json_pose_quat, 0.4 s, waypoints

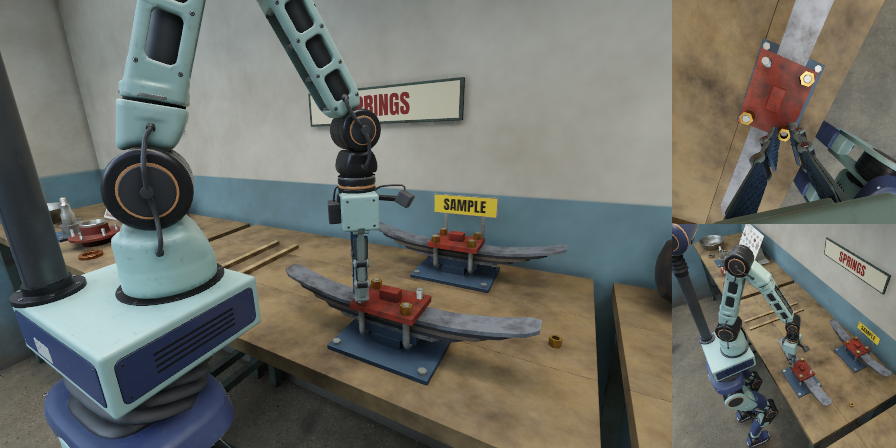R 278 -179 128, 0 0 -100, -80 -60 0, 18. Base. Camera -233 -484 431, 79 54 -29, 55 -83 -6
{"arm": {"position": [0.278, -0.179, 0.128], "rotation": [0.001, -0.895, 0.446, 0.002], "gripper": 0.018}, "base": [0.000, 0.000, 0.000]}

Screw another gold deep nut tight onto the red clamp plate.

{"arm": {"position": [0.278, -0.180, 0.125], "rotation": [0.001, -0.754, 0.656, 0.002], "gripper": 0.000}}
